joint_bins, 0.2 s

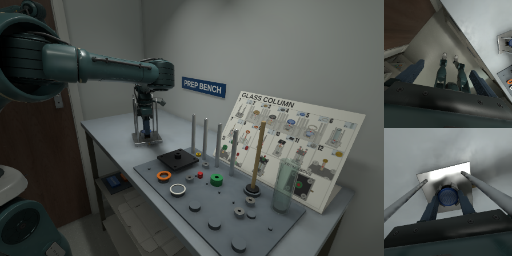R joints 80 43 -98 84 -96 75 -85, 514 -247 53, 0 0 -100, -80 -60 0, 46. L joints 109 39 -83 108 -69 103 -107, 393 137 338, 0 0 -100, 0 -100 0, 110. Torso joints 490. Base. Camera -299 -676 412, 91 22 -36, 25 -97 3

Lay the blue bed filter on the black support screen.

128 126 128 127 128 128 128 83 128 128 128 128 128 128 128 255 128 128 128 128
